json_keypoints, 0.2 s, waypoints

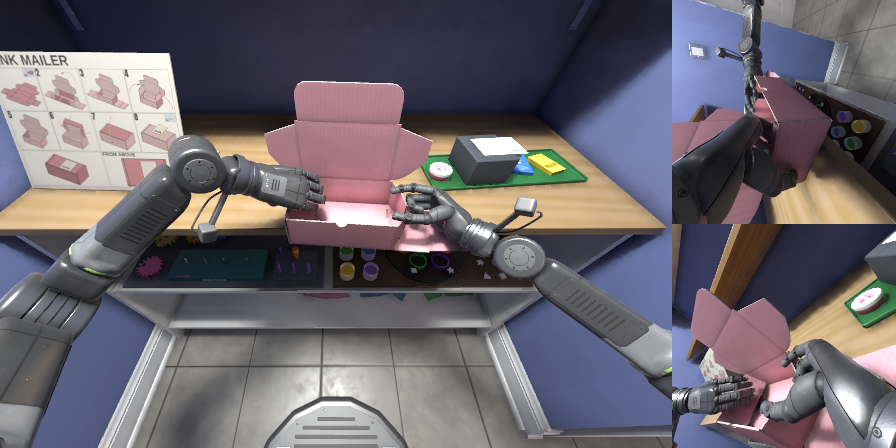R 509 -126 918, 10 99 -8, 100 -10 2, 40, tips 24 8 125, 19 84 126, 6 43 73, -10 40 65, -21 39 58. L 541 77 895, 62 -16 -76, 25 97 0, 37, tips 15 -23 124, 21 -74 125, 4 -76 125, -12 -72 122, -28 -75 109. Base. Head 0 40. Camera 151 0 1267, 66 0 -75, 0 -100 0
{"right": {"points": [497.4, -244.8, 927.9, 479.0, -122.8, 917.8, 539.0, -128.6, 919.1], "thumb": [24.1, 8.4, 124.9], "index": [18.9, 84.1, 125.8], "middle": [6.5, 43.3, 73.0], "ring": [-10.3, 40.0, 65.0], "little": [-21.4, 38.8, 58.3]}, "left": {"points": [465.9, 96.6, 986.6, 548.0, 105.1, 894.8, 533.6, 49.5, 894.8], "thumb": [15.1, -22.7, 123.8], "index": [20.7, -73.7, 125.4], "middle": [4.1, -76.5, 125.2], "ring": [-12.5, -72.4, 121.8], "little": [-27.9, -74.8, 108.9]}, "base": [0.0, 0.0, 0.000], "head": [0.002, 0.698]}

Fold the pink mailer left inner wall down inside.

{"right": {"points": [498.0, -242.4, 918.4, 477.4, -120.6, 907.4, 539.7, -126.1, 907.5], "thumb": [14.8, 7.5, 124.8], "index": [14.7, 86.7, 125.2], "middle": [6.6, 43.3, 71.9], "ring": [-9.9, 40.2, 64.8], "little": [-20.8, 39.3, 57.9]}, "left": {"points": [469.9, 101.5, 983.6, 549.6, 102.6, 891.9, 540.0, 65.9, 891.0], "thumb": [15.6, -35.0, 122.5], "index": [20.7, -64.8, 123.4], "middle": [4.1, -70.4, 124.0], "ring": [-12.5, -67.0, 121.8], "little": [-27.9, -69.5, 108.9]}, "base": [0.2, 0.8, 0.000]}
